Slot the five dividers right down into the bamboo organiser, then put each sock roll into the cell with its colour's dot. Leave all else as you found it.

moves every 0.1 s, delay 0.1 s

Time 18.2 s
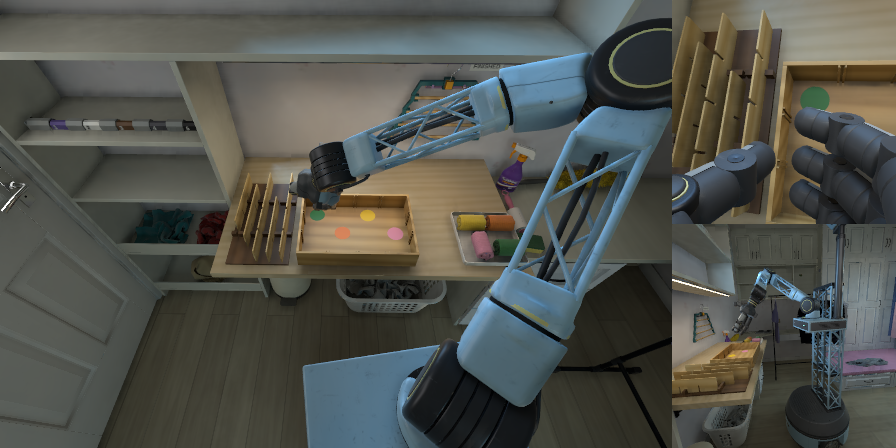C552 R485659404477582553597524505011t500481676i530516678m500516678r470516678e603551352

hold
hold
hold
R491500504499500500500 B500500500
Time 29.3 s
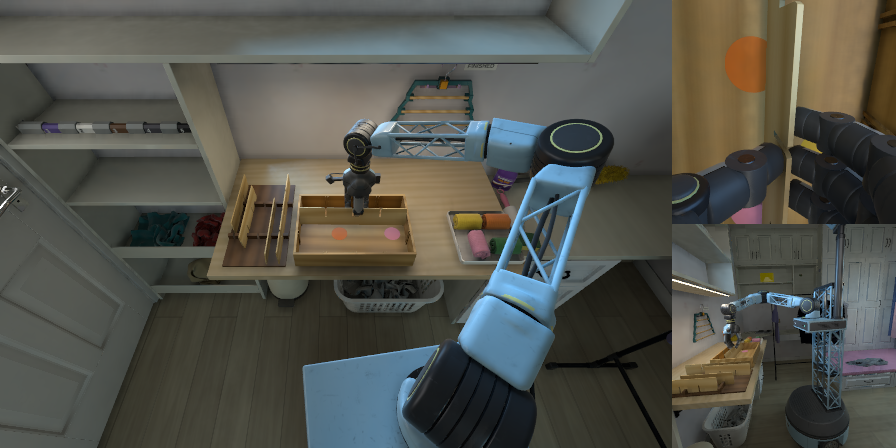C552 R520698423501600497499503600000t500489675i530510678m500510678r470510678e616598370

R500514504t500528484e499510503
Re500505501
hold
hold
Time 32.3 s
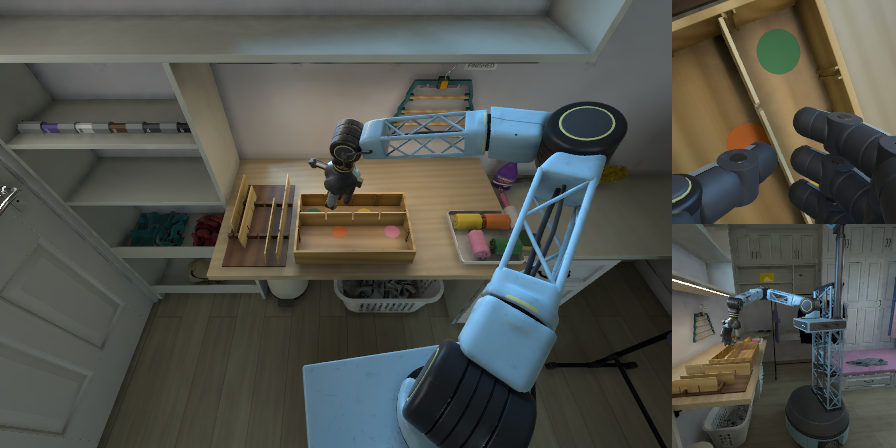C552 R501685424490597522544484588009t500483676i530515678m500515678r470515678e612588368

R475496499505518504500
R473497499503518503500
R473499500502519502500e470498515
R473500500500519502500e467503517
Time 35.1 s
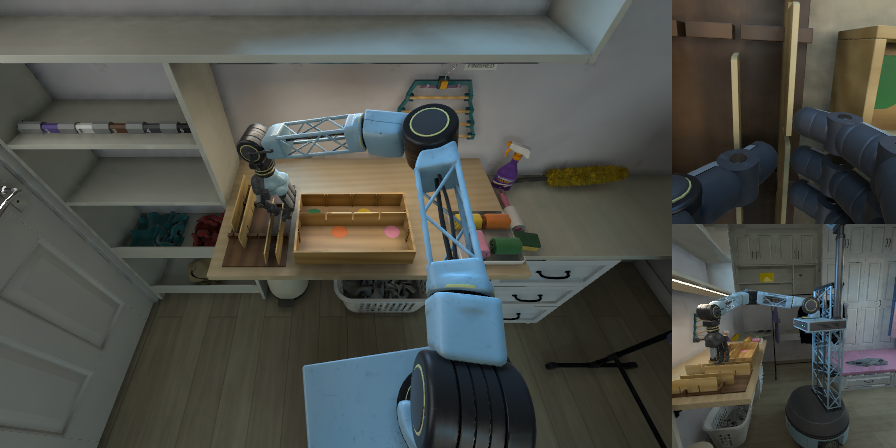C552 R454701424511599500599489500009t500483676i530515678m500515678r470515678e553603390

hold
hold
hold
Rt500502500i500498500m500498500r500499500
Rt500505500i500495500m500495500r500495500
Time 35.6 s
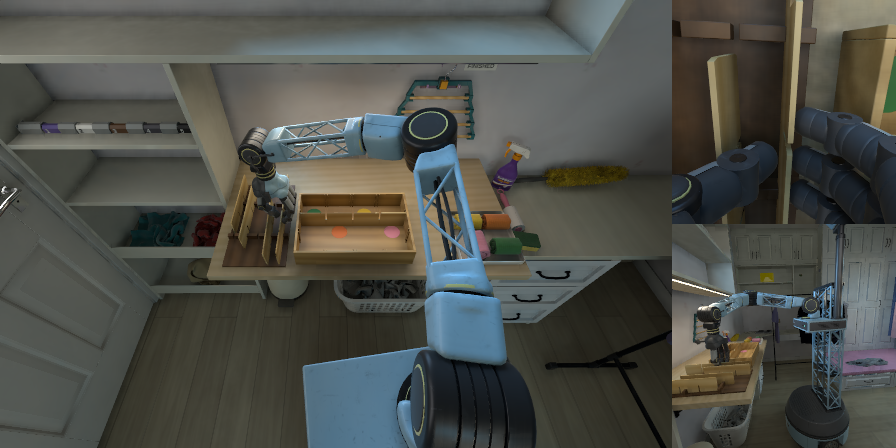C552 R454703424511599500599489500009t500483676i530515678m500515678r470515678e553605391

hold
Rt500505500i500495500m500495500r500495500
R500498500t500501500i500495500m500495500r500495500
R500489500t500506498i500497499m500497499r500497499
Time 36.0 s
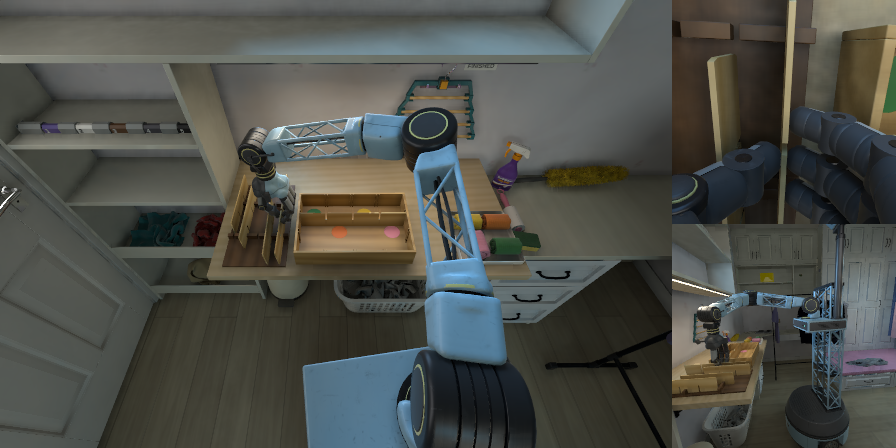C552 R454703424511599500599489500002t500486676i530511678m500511678r470511678e553605391

R500477500t500517491i500492496m500492496r500492496
R500463500t500528484i500487493m500487493r500487493
R501455499500499500500t500530483i500485493m500485493r500485493
R507454497500496500500i500484493e509477494
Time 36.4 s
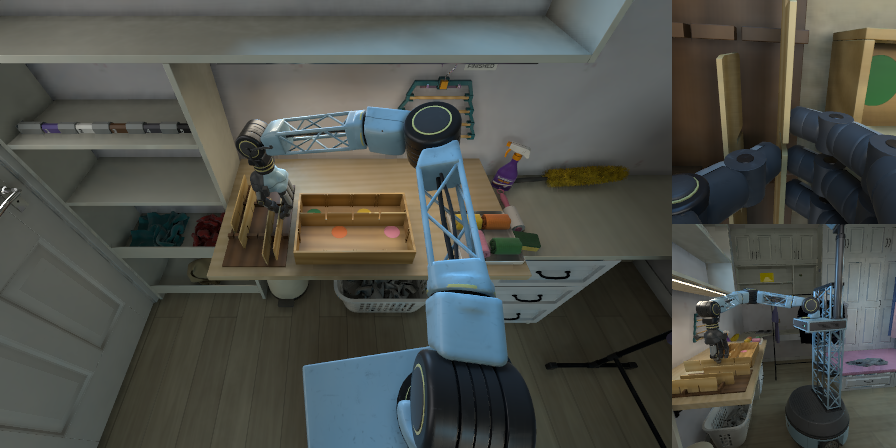C552 R454695424511599500599489500000t500488675i530510678m500510678r470510678e554600390

R513460495500491499500m500485493
R521476493499486499500t500528484
R525490492499483499500
R527500491499482499500
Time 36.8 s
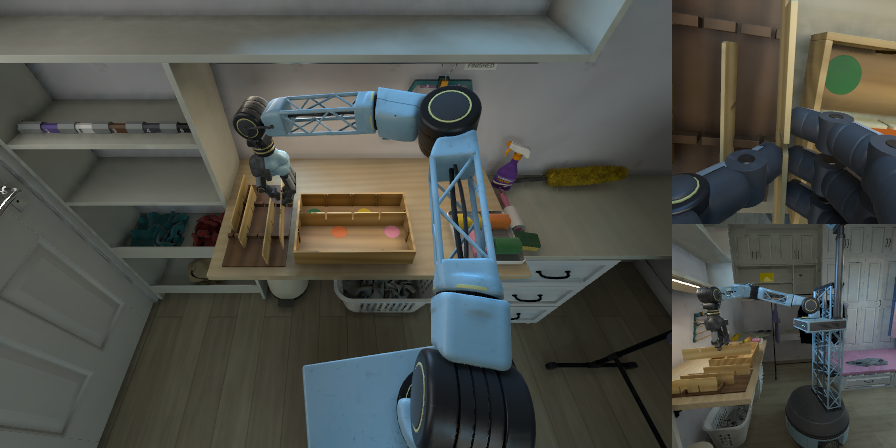C552 R459678422511599502599489512000t500489675i530509678m500510678r470510678e560591387

R527500491499481499500
R527500490499481500500
R528500491499481500500
R529500491499481499500
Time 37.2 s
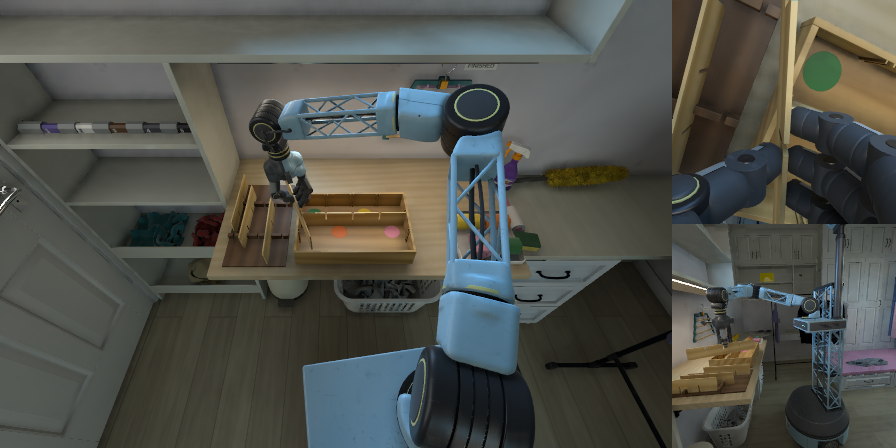C552 R470678418511599504592488538000t500489675i530509678m500510678r470510678e572589385

R528499491499481499500e528501493
R527499490499482499500e529502492
R528500491499482499500
R528500491499481499500
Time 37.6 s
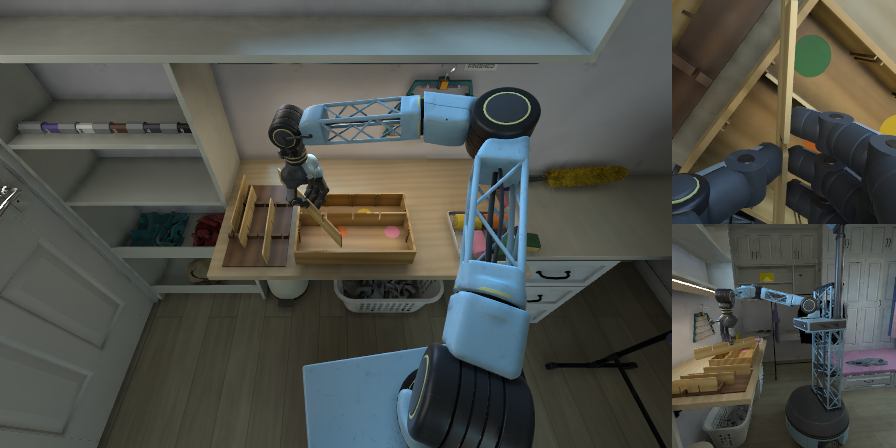C552 R482678415511599506578488562000t500489675i530509678m500510678r470510678e584589382

R527500491499481499500
R528500490499481499500
R528500491499482499500
R528500491499482499500
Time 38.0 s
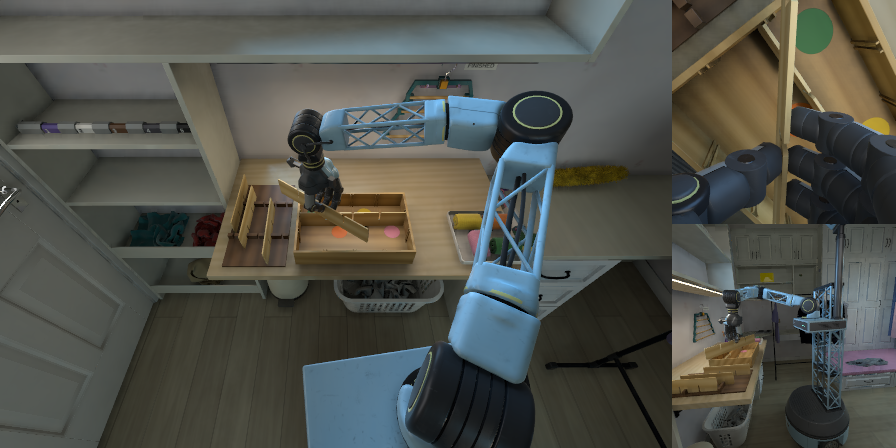C552 R493678411510599508558488581000t500489675i530509678m500510678r470510678e596588377

R527500491499481499500e530503486
R527500490499481500500e530505485
R528500490499482500500e531504483
R528500491499482499500e530501482
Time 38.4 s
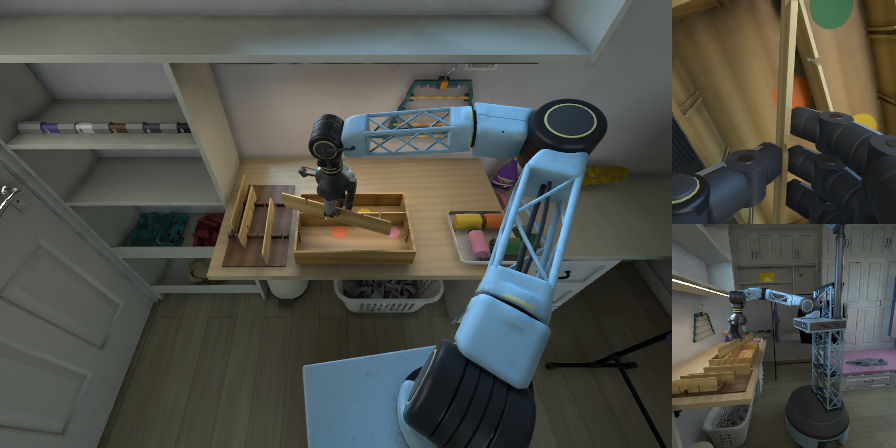C552 R505678407508599510534488593000t500489675i530509678m500510678r470510678e609589371

R527499491499482499500e527502482
R524499492499483499500e525503483
R521501493499485499500
R514506496499490499500
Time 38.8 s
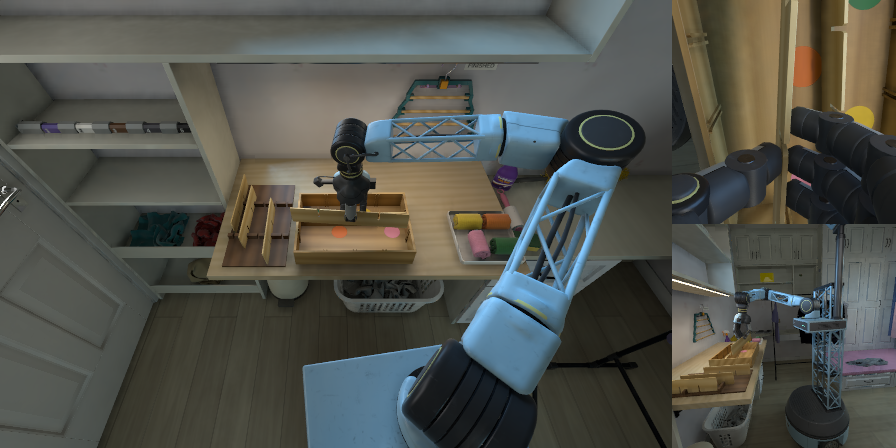C552 R516678404507599511508489599000t500489675i530509678m500510678r470510678e620590364

R507510497
R502508499500499500500
hold
hold
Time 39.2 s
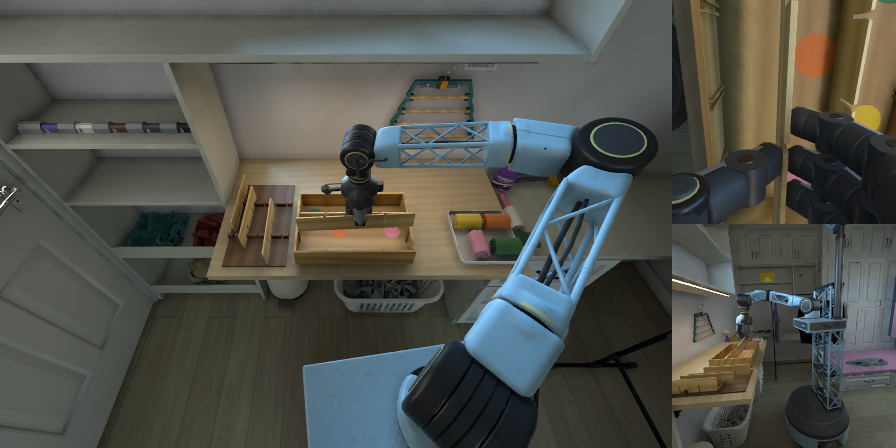C552 R520681402506599511499489599000t500489675i530509678m500510678r470510678e624592361

hold
R499500502498500500500
R499500504495500500500
R499500506494500500500
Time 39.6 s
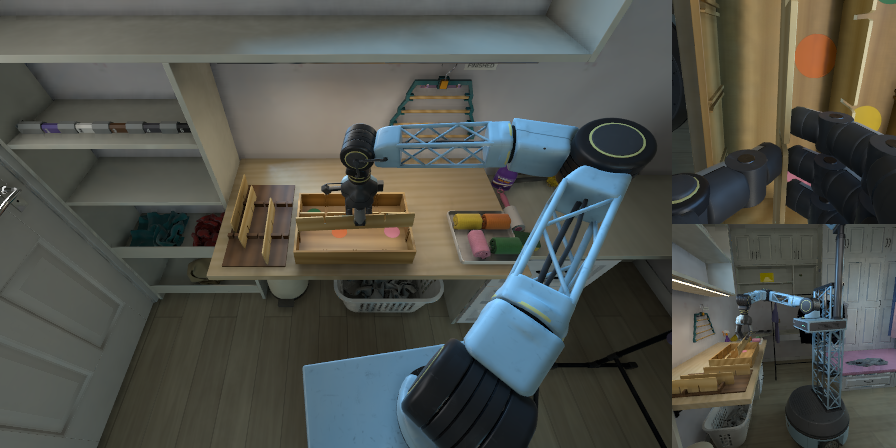C552 R519681403506599509499491600000t500489675i530509678m500510678r470510678e624592362

R499500506494500500500
R500499505494500500500
R500501504495500500500
R500505502
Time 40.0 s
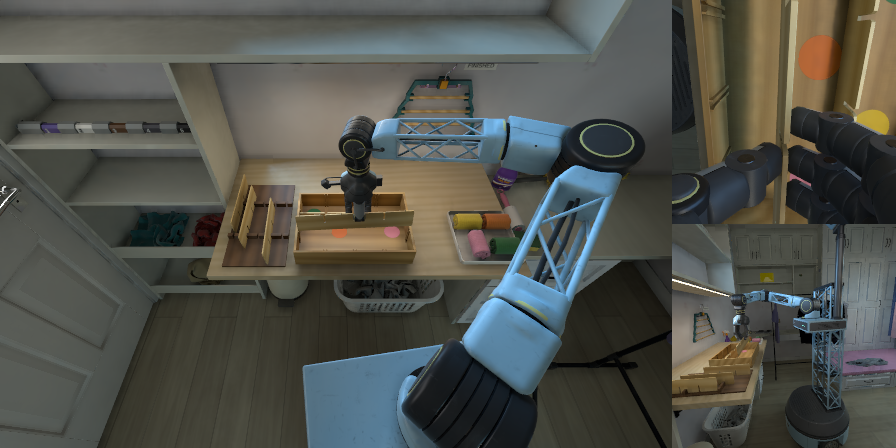C552 R519681405506600500499500600000t500489675i530509678m500510678r470510678e622594364

R500510501
R500511500
R499511500
R497507499
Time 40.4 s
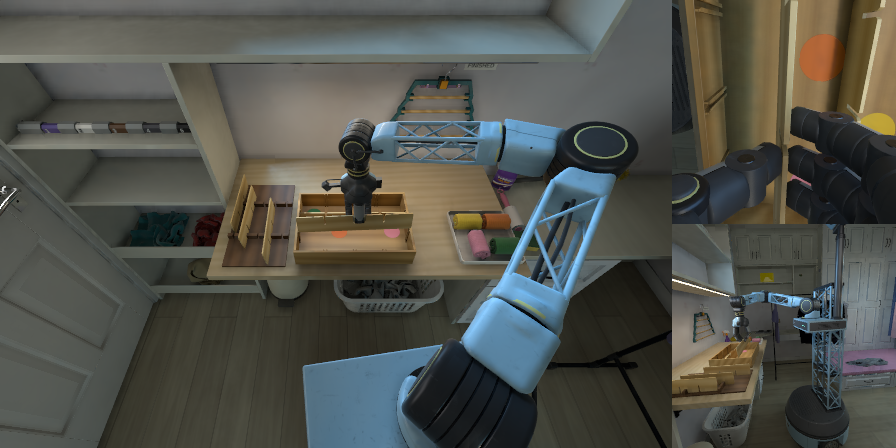C552 R520685405506600499499501600000t500489675i530509678m500510678r470510678e621596365

R495505499500500501500
R497505500500500502500
R499507500500500503500
R500509500500500503500t500527485i500484492m500484492r500484492e507513498
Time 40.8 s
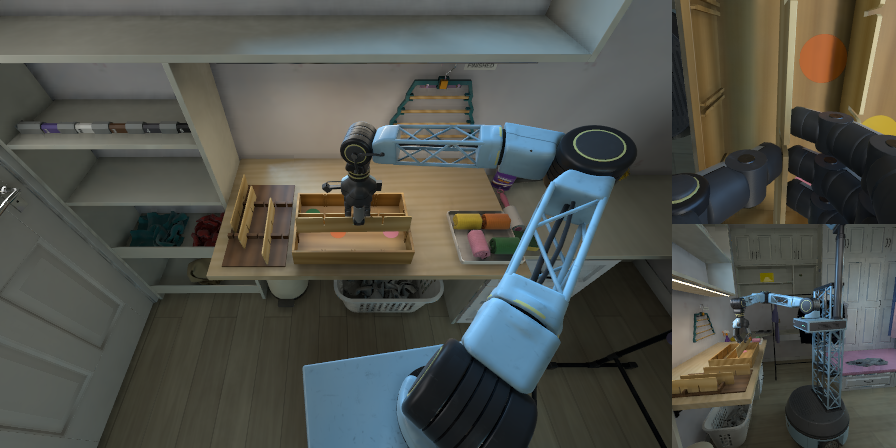C552 R519687405504600499499501600000t500489675i530509678m500510678r470510678e622598365

R501510499500500503500
Rt500528484i500485493m500485493r500485493
hold
hold
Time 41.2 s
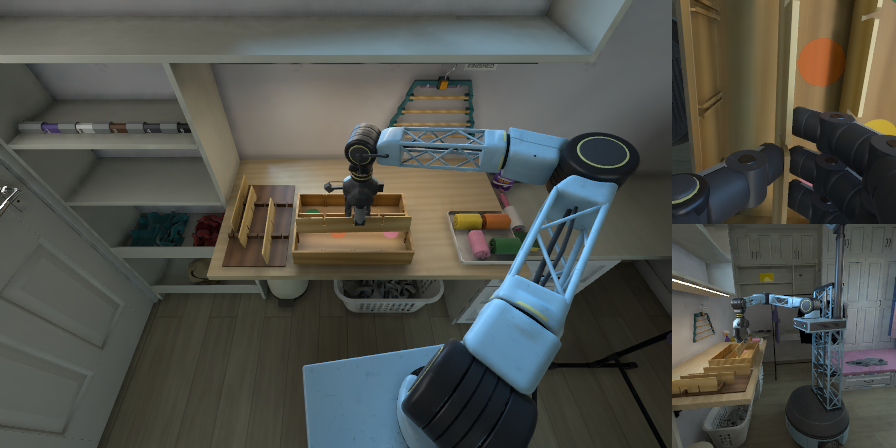C552 R519688406501600499499501600000t500490674i530510678m500510677r470510677e625601364

R500502499
R500495499
R500488500
R500482500500500500500
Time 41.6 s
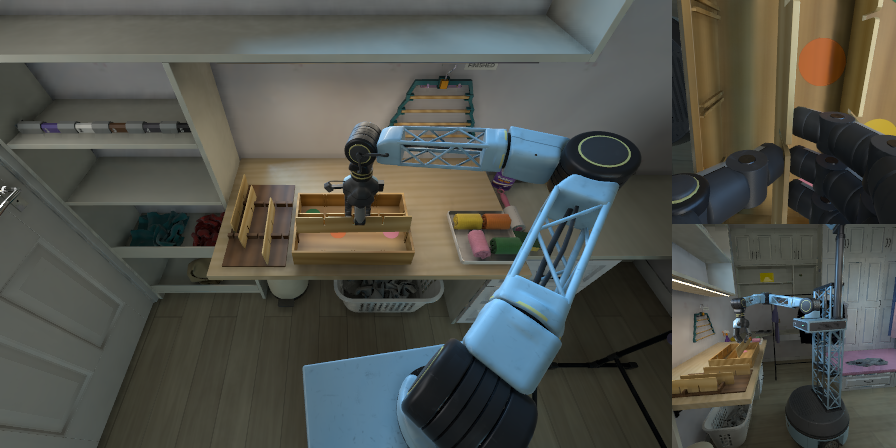C552 R519686405501600499499501600000t500490674i530510678m500510677r470511677e625600363

R500484500500500498500
R500489500500500497500
R500494500
hold
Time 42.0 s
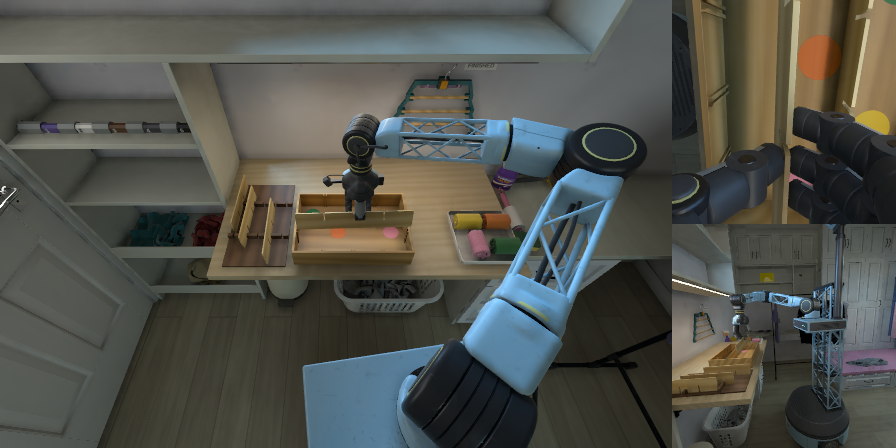C552 R519681405503600499499501600000t500490674i530510678m500510677r470511677e624596363

hold
hold
R497503498499501499500
R496506496498501498500
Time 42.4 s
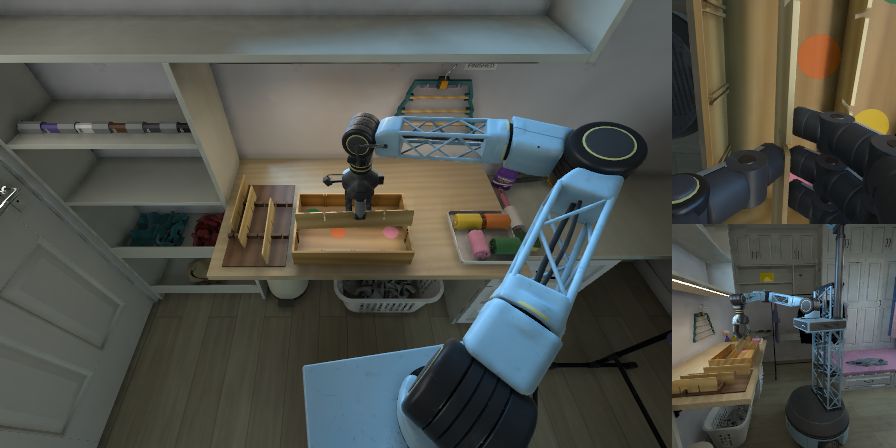C552 R519680405503600499500501600000t500490674i530510678m500510677r470511677e623595363

R496509497
R498509499e498508504
R500510500
R500510500
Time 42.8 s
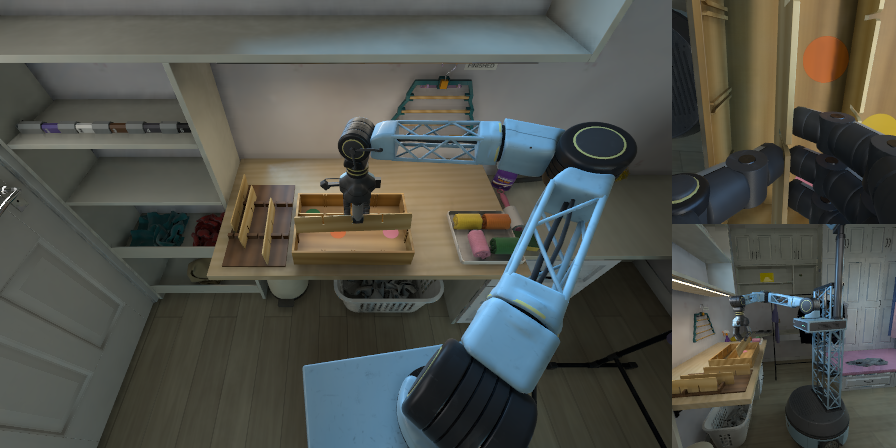C552 R518684404505600497500503600000t500490674i530510678m500510677r470511677e621596365

R499508500
R498504500500500501500
R499504500500500502500
R501506500500500504500
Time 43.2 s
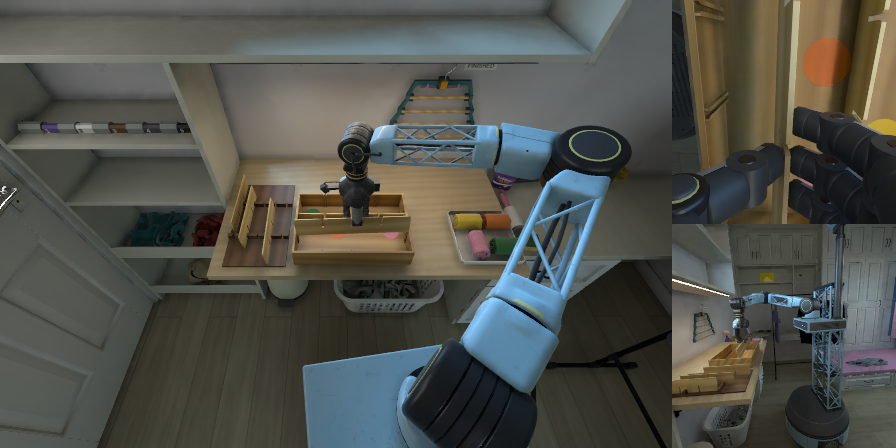C552 R518687404505600497500503600000t500490674i530510678m500510677r470511677e621599366

R501507499500500504500
R501507500500500504500
hold
hold
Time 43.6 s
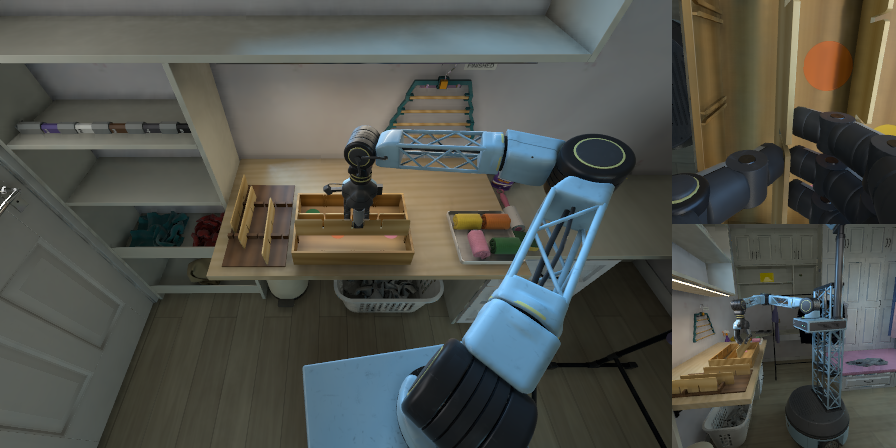C552 R519690404499600497500503600000t500490674i530510678m500510677r470511677e625602364

R499500500
hold
hold
R500502500
R501505500
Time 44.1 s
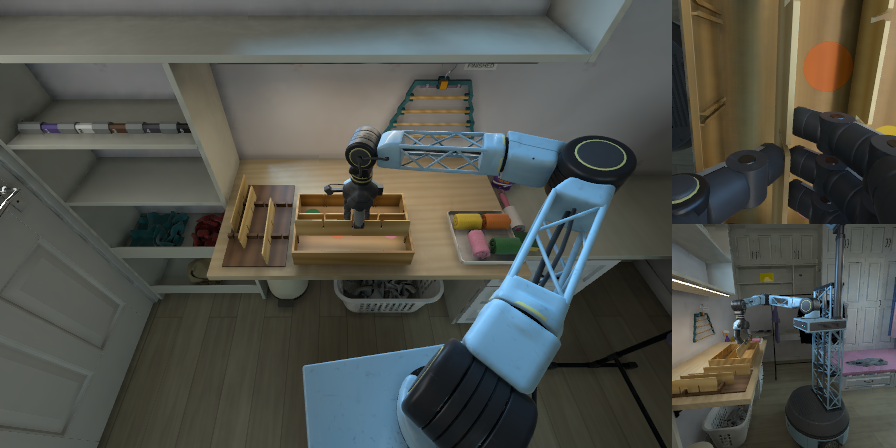C552 R519690404499600497500503600000t500490674i530510678m500510677r470511677e625603364

R501511500
R501516500
R500520500e500513503
R500521501e500515503
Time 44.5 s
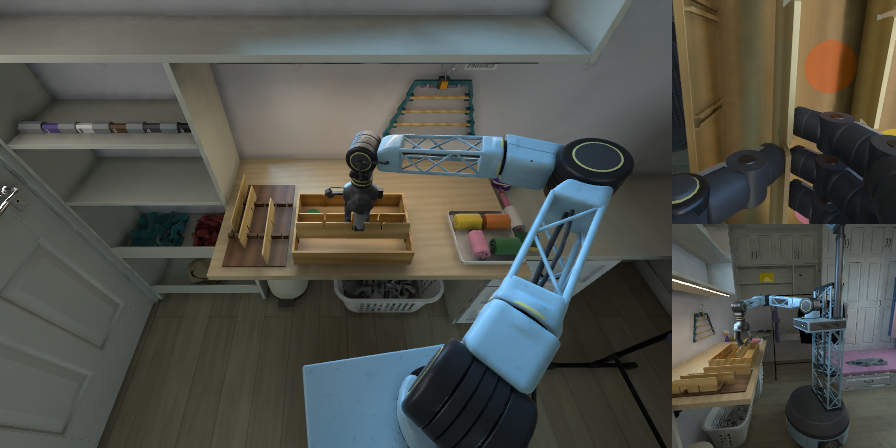C552 R519694404499600496500504600000t500490674i530510678m500510677r470511678e625605364

R500520502
R501518503
R501514505
hold
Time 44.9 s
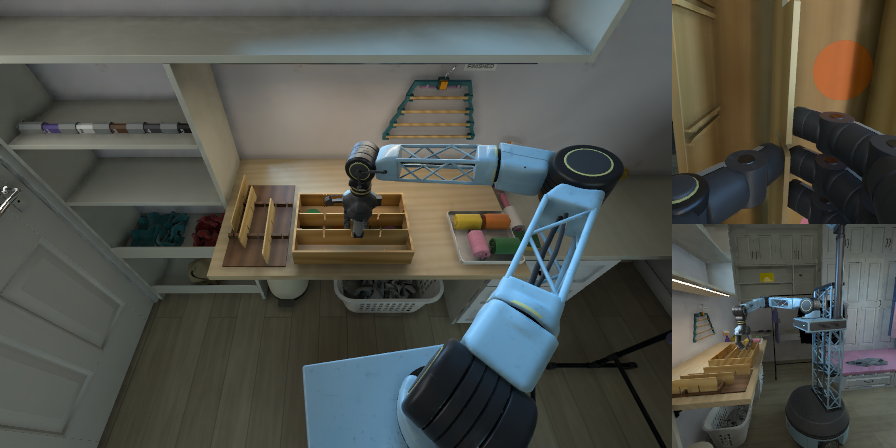C552 R519702404499600496500504600000t500489674i530510678m500510677r470510677e625609366

hold
hold
hold
hold
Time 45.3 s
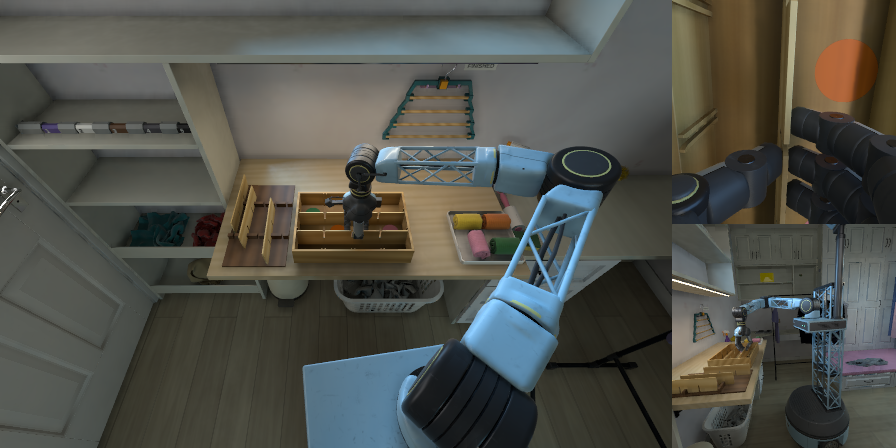C552 R519703404499600497500503600000t500489674i530510678m500510677r470510677e625610365

hold
hold
hold
R500491500
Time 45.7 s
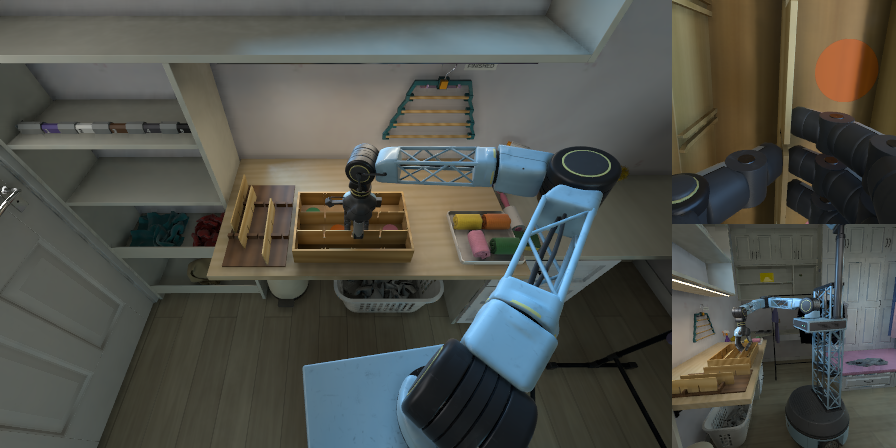C552 R519703404499600497500503600000t500489674i530510678m500510677r470510677e625610365

R500482500
R500476499
R500476500e501489497
R500476500e501490497
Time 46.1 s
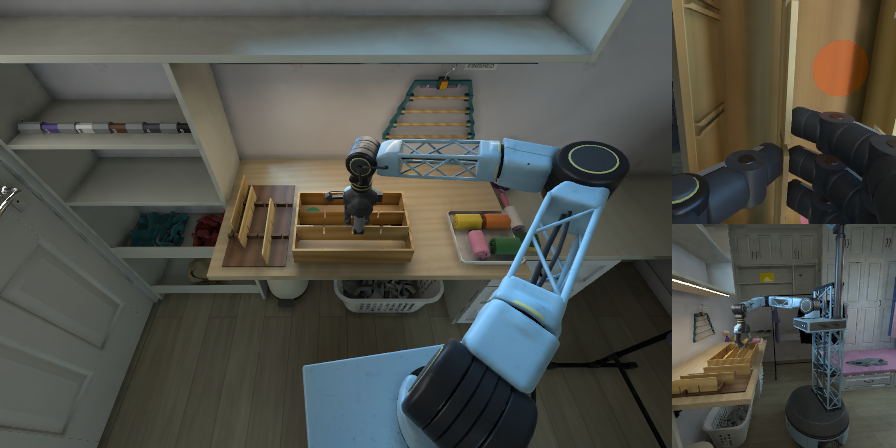C552 R519696404499600497500503600000t500489674i530510678m500510677r470510677e625606364

R500476500
R500476499
R500477500
R499482501502500499500
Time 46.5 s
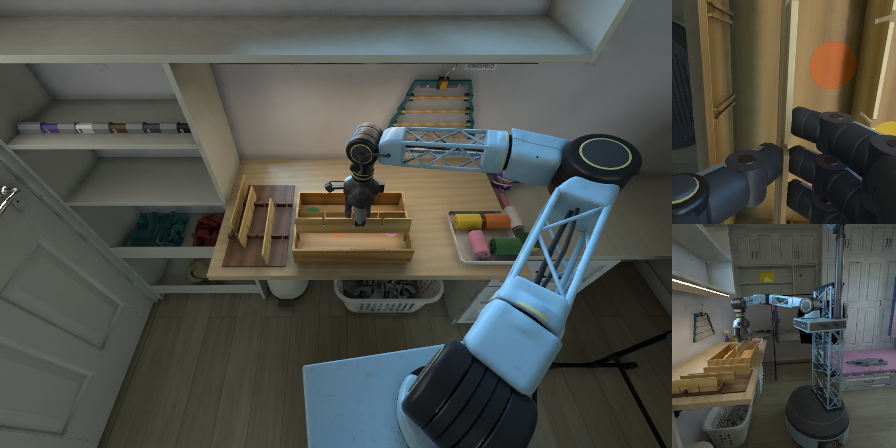C552 R519686404499600497500503600000t500489674i530510678m500510677r470510677e626601363

R499487502505500498500
R499493502507499497500
R499497502507499497500
R500498502507499498500
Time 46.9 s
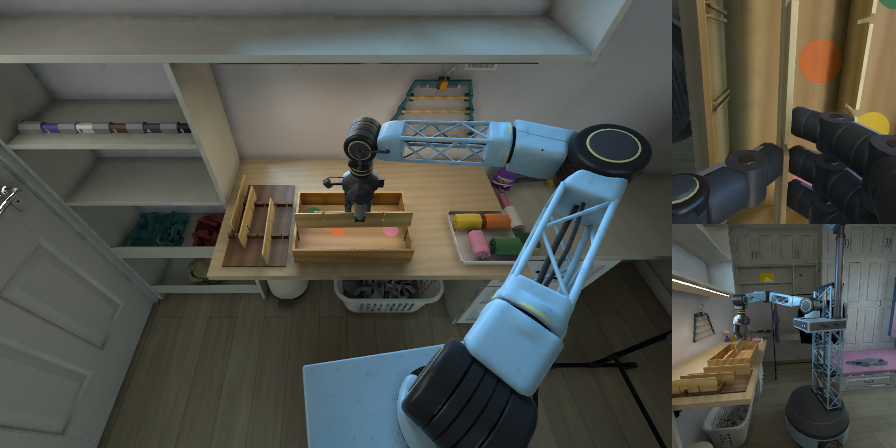C552 R519681405502600504499496600000t500489674i530510678m500510677r470510677e625595362

R500498502506500498500
hold
hold
hold
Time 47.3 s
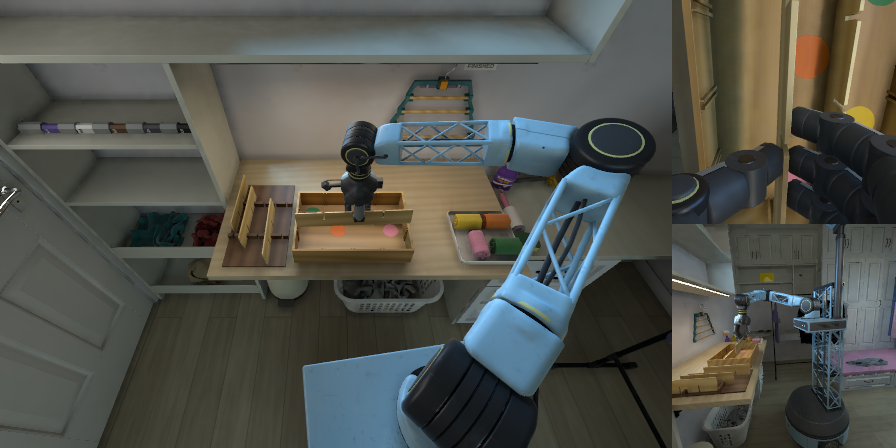C552 R519681406504599511499489599000t500489674i530510678m500510677r470510677e624592362

hold
R499501501
R499504502e498506503
R499507502
R500509500
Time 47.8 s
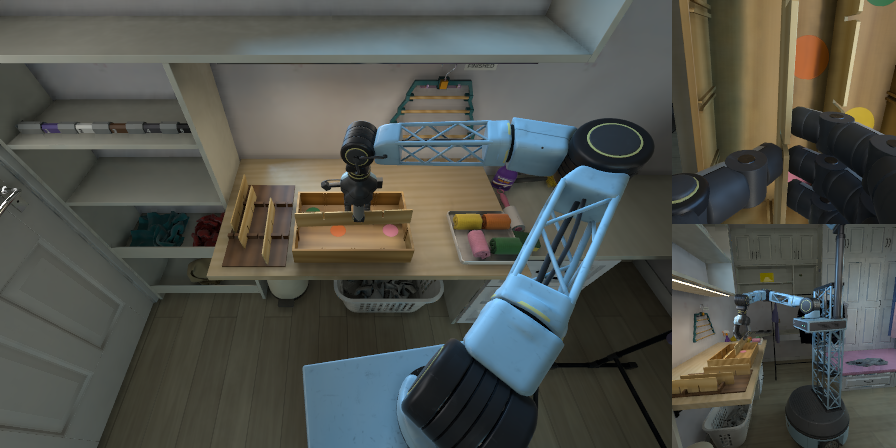C552 R519682406504599511499489599000t500489674i530510678m500510677r470510677e624593362

R500510500
R500510500
R499507500
R498504500
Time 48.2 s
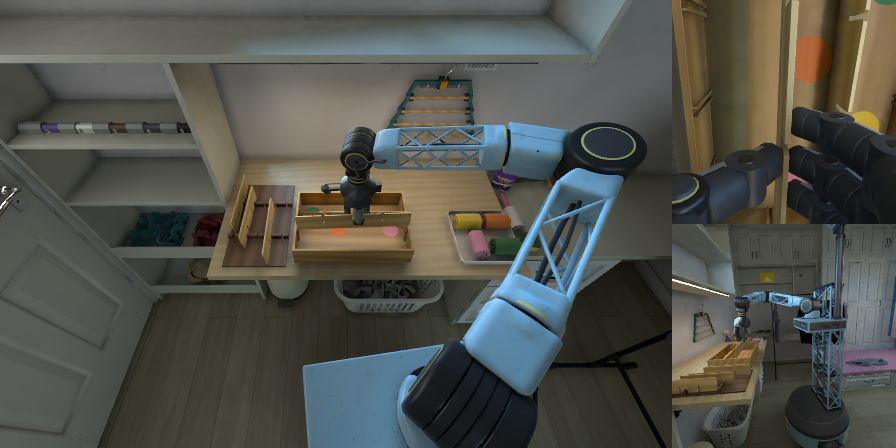C552 R519686407504599511499489599000t500489674i530510678m500510677r470510677e623595363

R499504500500500502500
R501506500500500504500
R502507500500500504500
R502507500500500504500
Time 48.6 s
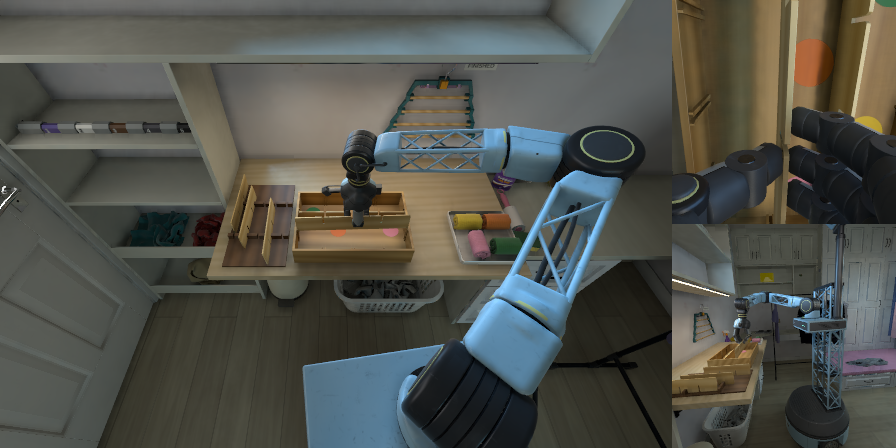C552 R518688407502599510499490599000t500489674i530510678m500510677r470510677e625597363

hold
hold
hold
hold
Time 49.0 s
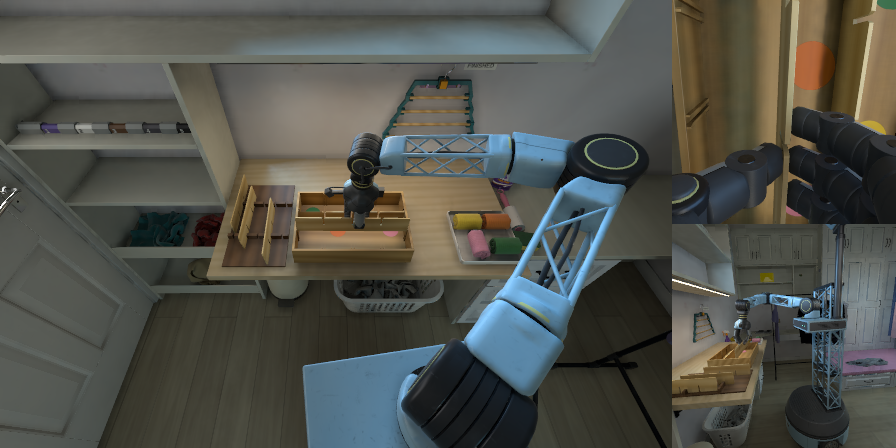C552 R519690407498599510500490599000t500489674i530510678m500510677r470510677e627600361

R501502499
R501505499
R501511500e500509502
R501517500e500513503
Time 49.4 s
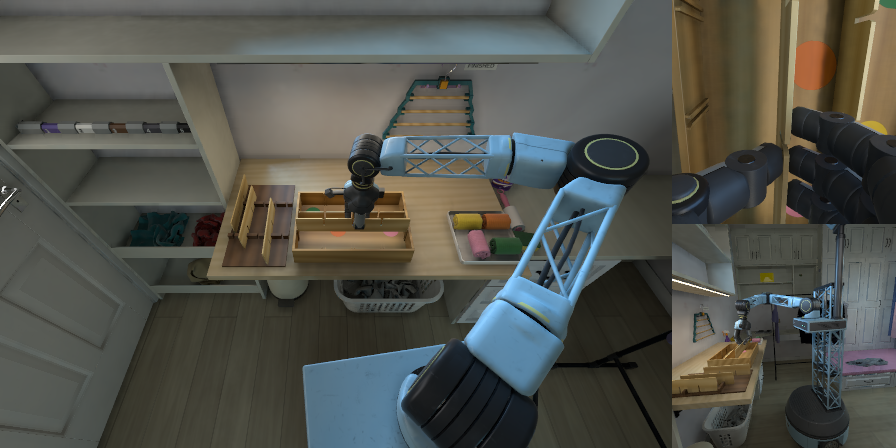C552 R519691406498599510500490599000t500489674i530510678m500510677r470510677e628600361

R500521500e501515503
R500521500
R500519500
R500515500
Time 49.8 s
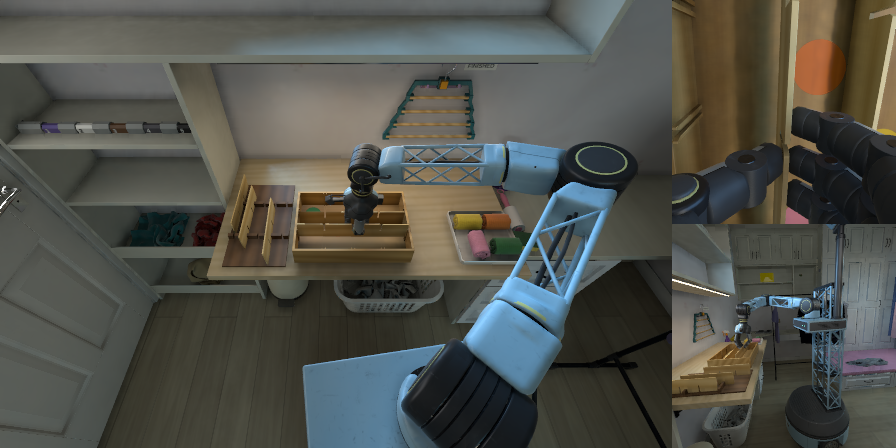C552 R519699407498599510500490599000t500489674i530510678m500510677r470510677e627606363

R501508500
hold
hold
Rt500522488i500489495m500488495r500488495
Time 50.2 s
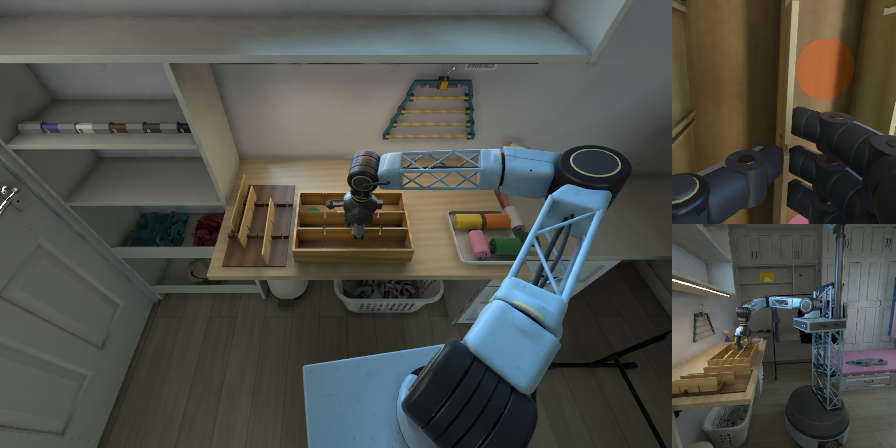C552 R519703406498599510500490599000t500489674i530510678m500510677r470510677e627608363

R500499500t500508497i500496499m500496499r500496499
R500498500t500499500i500501500m500501500r500501500
hold
Rt500500499
Rt500500499i500501499m500501499r500501499
Rt500498500i500503500m500503500r500503500
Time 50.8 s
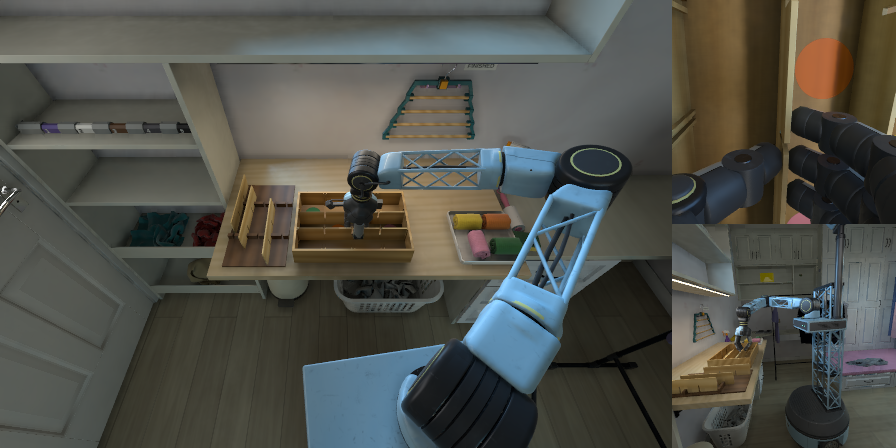C552 R519703406498599510500490599002t500487675i530512678m500512678r470512678e627608363

Rt500495500i500506500m500505500r500505500
Rt500493500
R500498500t500497501i500501500m500501500r500501500
R500490500t500500501
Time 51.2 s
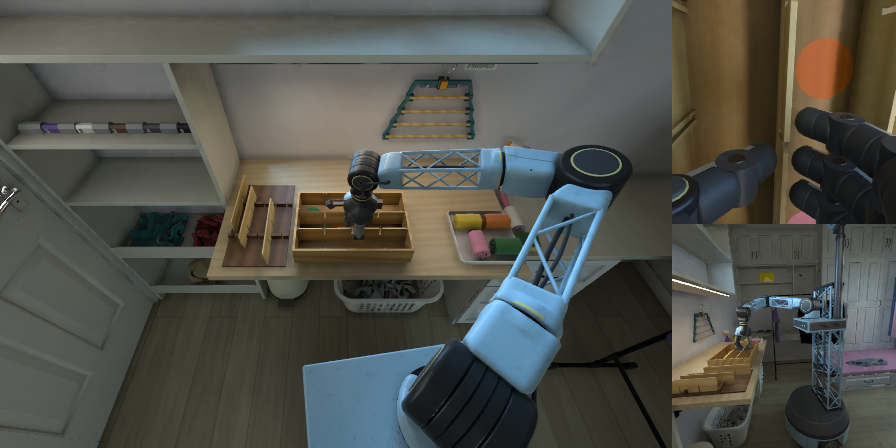C552 R519703406498599510500490599011t500482675i530517678m500516678r470516678e627608363

R500481502
R500474511e498488499
R500473522500500499500e495489502
R500482533e490495507
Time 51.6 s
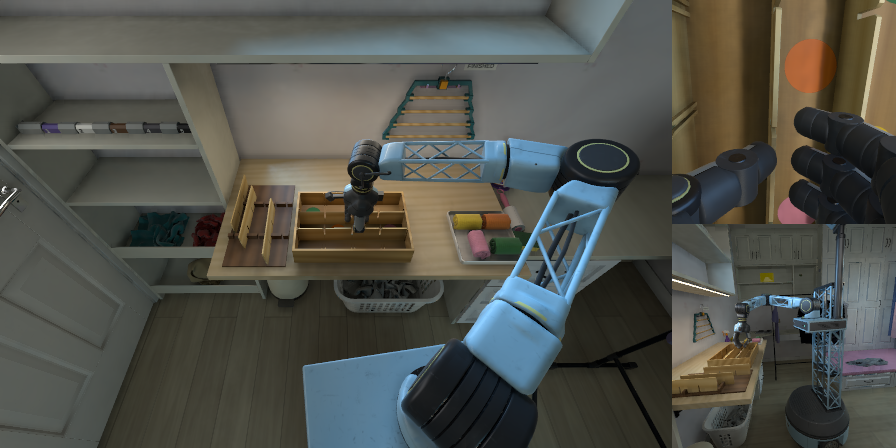C552 R519694410498599511500489599010t500482676i530516678m500516678r470516678e627604363

R499492537e487500510
R499499531500500499500e488502510
R499500522
R499500511
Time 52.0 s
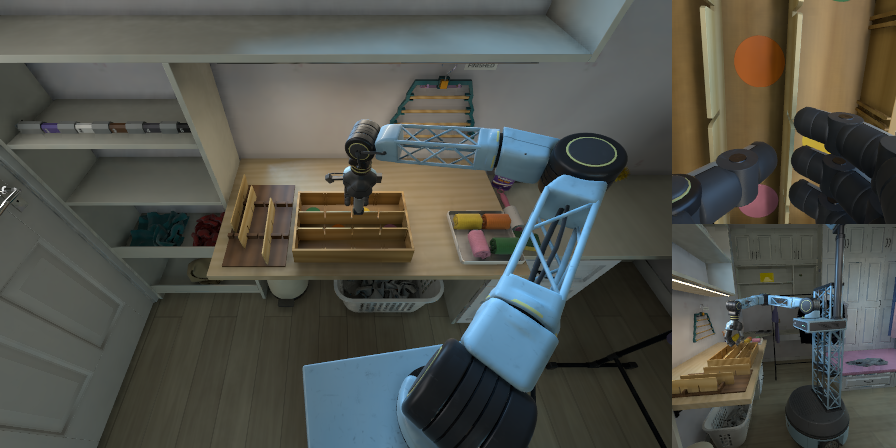C552 R519691423500600510500490600010t500483676i530516678m500516678r470516678e622603366

hold
hold
hold
R500508499501500500500
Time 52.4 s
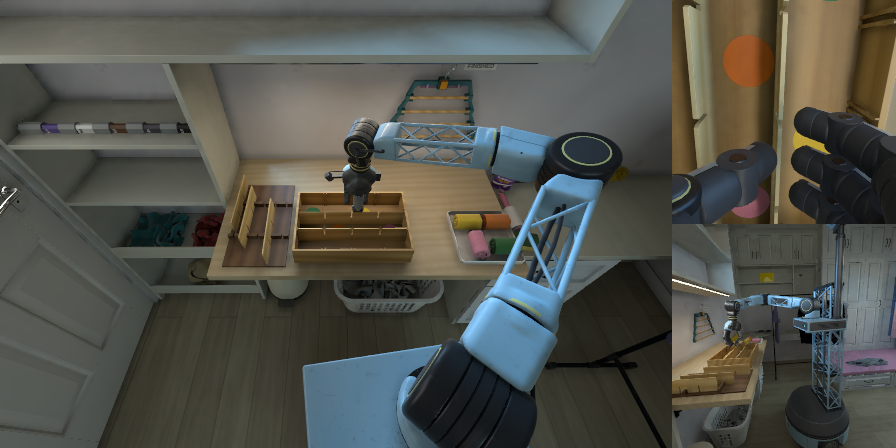C552 R519691425500599510500490599010t500483676i530516678m500516678r470516678e621603367

R500517499
R500521498
R501520499
R500517499e502512501
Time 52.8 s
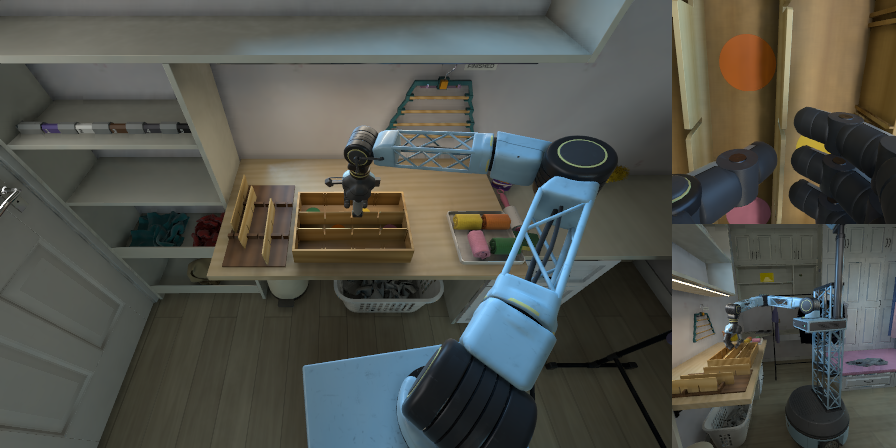C552 R519698424500599511499489599010t500483676i530516678m500516678r470516678e621605367

R500514500e501510501
R500508500e500506501
hold
hold
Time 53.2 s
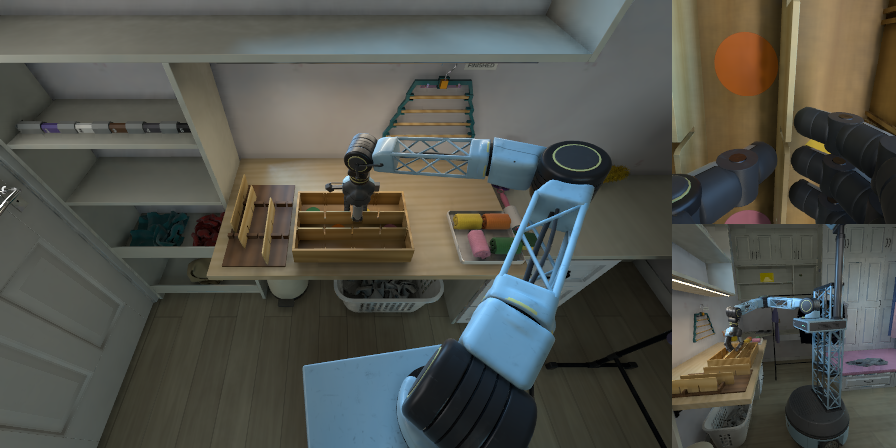C552 R519702424500599511499489599010t500483676i530516678m500516678r470516678e621609368

hold
Rt500502500i500498500
Rt500505500i500495500m500496500r500496500
hold
Rt500505500i500495500m500496500r500496500
Rt500505500i500495500m500496500r500496500
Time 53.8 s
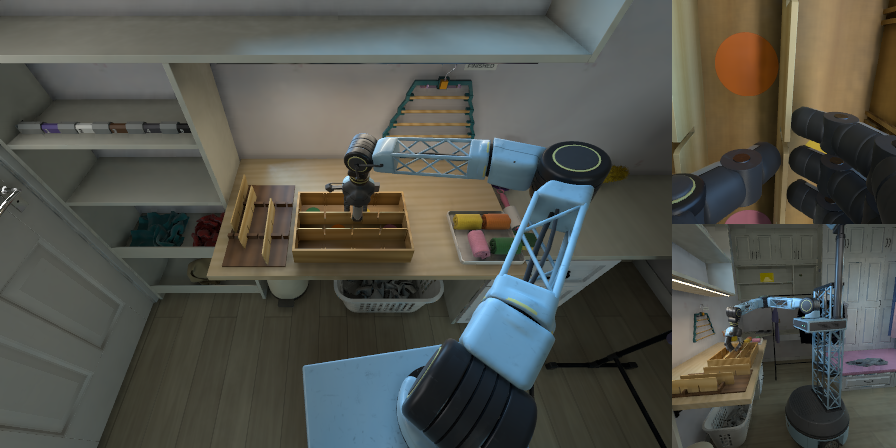C552 R519702424500599511499489599004t500486676i530512678m500513678r470513678e621609368

Rt500500499i500500499m500496501r500496501
Rt500506497i500496498m500498499r500498499
Rt500518491i500491496m500493496r500493496
Rt500528485i500485494m500488493r500488493
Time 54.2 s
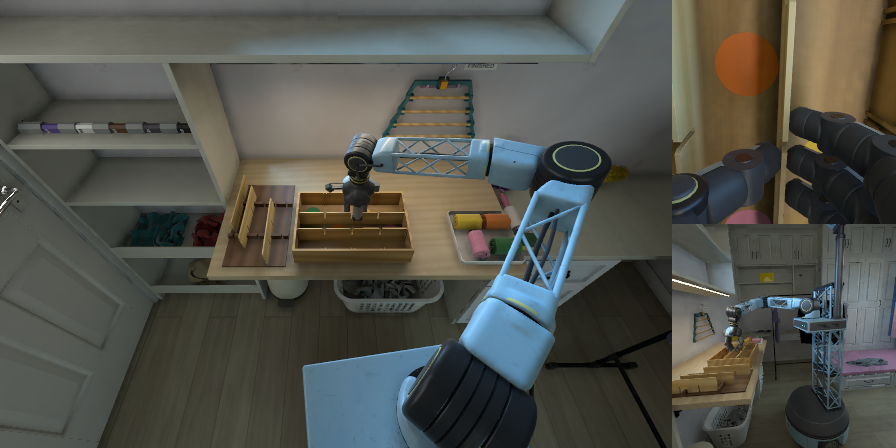C552 R519702424500599511499489599000t500487676i530510678m500511678r470511678e621609368

Rt500529483i500484493m500486493r500485493
R500498500t500528484m500485493
R500488500
R500476500
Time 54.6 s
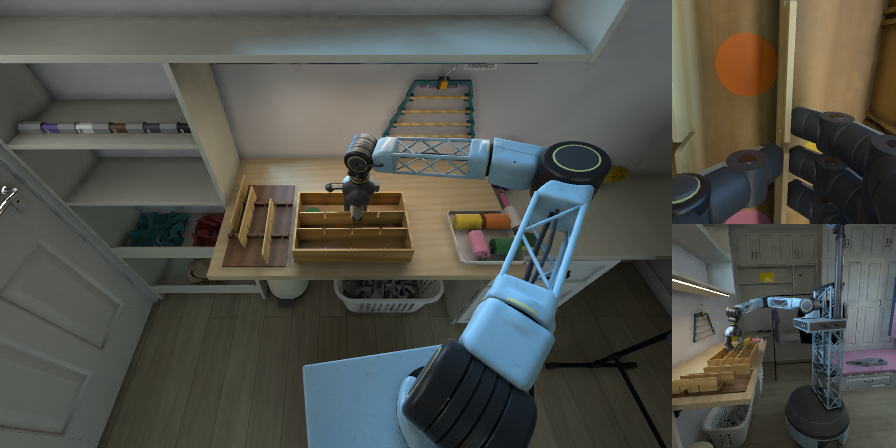C552 R519702424500599511499489599000t500489675i530510678m500510677r470511677e621609368

R500467500
R500464500e502483495
R500464501500500499500
R500467503500500498500
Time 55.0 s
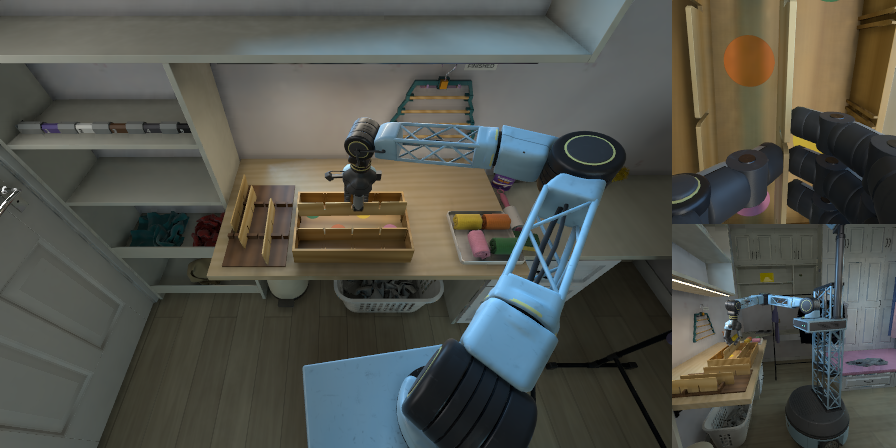C552 R519688424500599511500489599000t500489675i530510678m500510677r470511677e622602366

R499478506500500496500
R499490509500500495500
R500498507
R500499503
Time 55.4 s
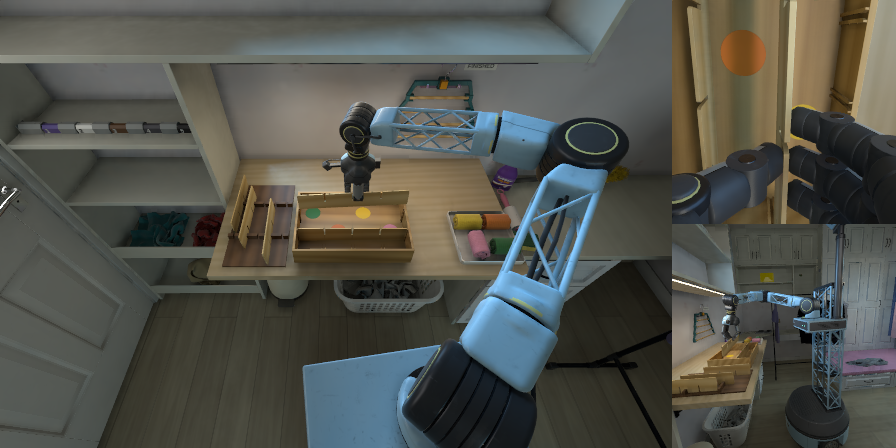C552 R519681427505599512499489599000t500489675i530510678m500510677r470511677e618595367

hold
hold
R499503500
R499505500499501500500
